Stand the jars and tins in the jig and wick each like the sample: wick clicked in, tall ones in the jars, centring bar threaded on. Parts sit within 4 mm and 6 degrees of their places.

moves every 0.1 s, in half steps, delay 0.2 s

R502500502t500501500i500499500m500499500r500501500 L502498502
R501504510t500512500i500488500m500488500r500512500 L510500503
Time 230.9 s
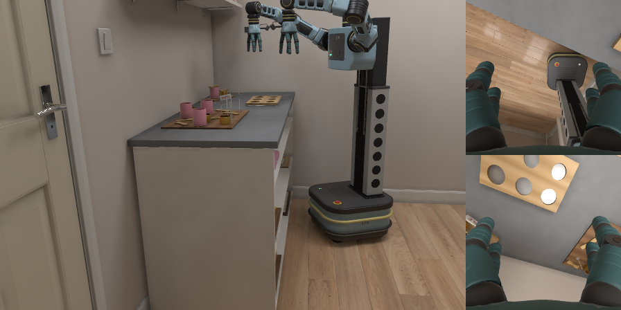C516 R535511832500600500519500402112t519434631i519566631m481566631r481434631e589469885 L571513741500600500481500598112t519566631i519434631m481434631r481566631e642472716

R496512522 L522502502
R490526545t500511500i500489500m500489500r500511500 L546508504
R482544569t500510499i500490499m500490499r500510499 L574514504
R477558592t500511500i500490500m500490500r500510500 L600520504
R471568606t500511500i500489500m500489500r500511500 L616522505
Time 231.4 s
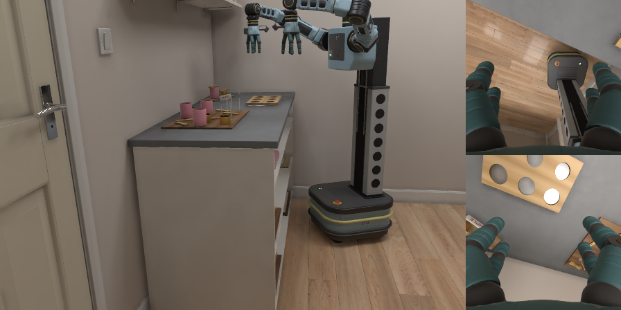C516 R533513836500600500519500402090t519447631i519554632m481554632r481446632e589469887 L575514741500600500481500598112t519566631i519434631m481434631r481566631e644472714

R469572612t500501500i500499500m500499500r500501500 L622524504
R469574614t500507500i500488500m500488500r500512500 L618526505
R467576616t500504500i500496500m500496500r500504500 L600522504e566544473
R469576616 L576516504
R467576616t500505499i500493499m500493499r500507499 L548508502
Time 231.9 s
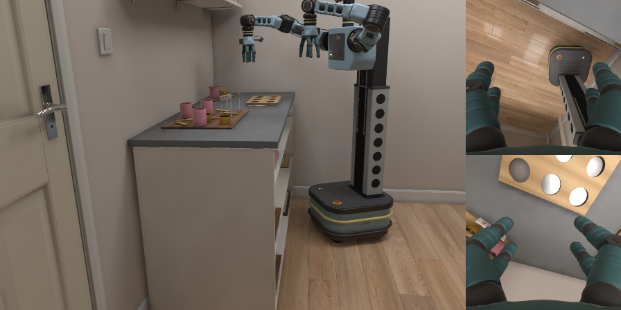C516 R527528857500600500519500402067t519459631i519542632m481542632r481458632e588475902 L597519742499600500481500598112t519566631i519434631m481434631r481566631e660481705

R467574614t500500499i500499500m500499500r500501500
R469574612t500499500
R469570608i500502500m500502500r500498500
R477560592
R482544571
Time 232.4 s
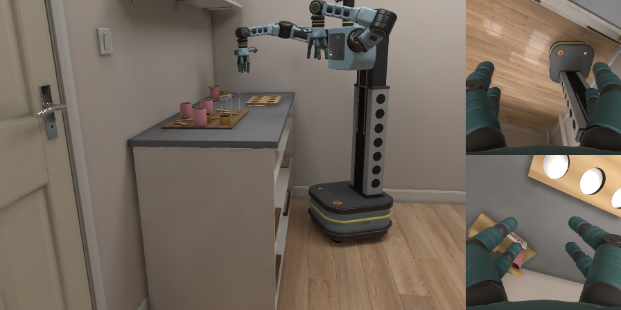C516 R519543880501600500519499402060t519461631i519538631m481538631r481462631e589484912 L605520742500600500480500598112t519566631i519434631m481434631r481566631e667486703

R491526543
hold
hold
hold
hold
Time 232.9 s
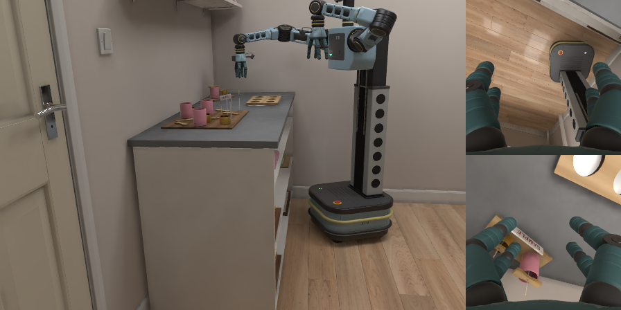C516 R516551892500600500519500402062t519461631i519539631m481539631r481461631e589489915 L605520742500600500480500598112t519566631i519434631m481434631r481566631e667486703

hold
hold
R504498500 L504498502
hold
hold
L504500500
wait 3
B503502503
B509507509
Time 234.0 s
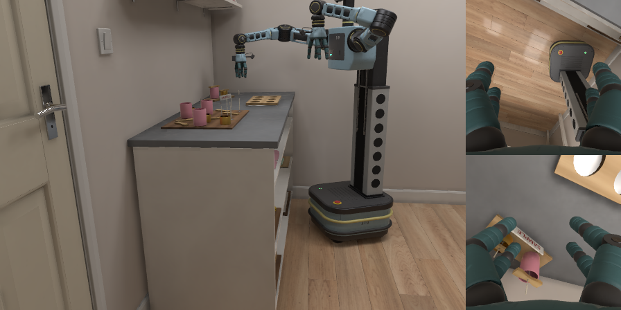C516 R516551892500600500519500402062t519461631i519539631m481539631r481461631e589489916 L605520742500600500480500598112t519566631i519434631m481434631r481566631e667486702

B518515519
B527523529
B535530538
B541535545
B546540550
